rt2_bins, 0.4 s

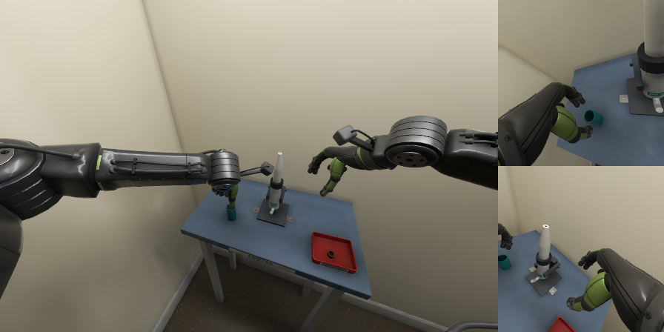R 412 -293 191, 14 26 -96, 97 -22 8, 70, tips 15 4 124, 24 89 125, 7 90 125, -10 40 66, -21 39 60. L 490 -52 89, -1 0 -100, -100 0 1, 48, tips 15 -15 124, 23 -78 125, 6 -78 125, -10 -40 66, -22 -39 60. Base. Camera 107 -23 485, 80 -19 -57, -23 -97 0

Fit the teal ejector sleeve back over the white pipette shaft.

0 121 108 137 105 136 178 69 128 128 128 128 128 128 128 128 128 128 128 128 128 128 128 127 129 125 128 128 128 129 128 128 128 128 128 128 128 128 128 128 128 128 128 128 128 128 128 128
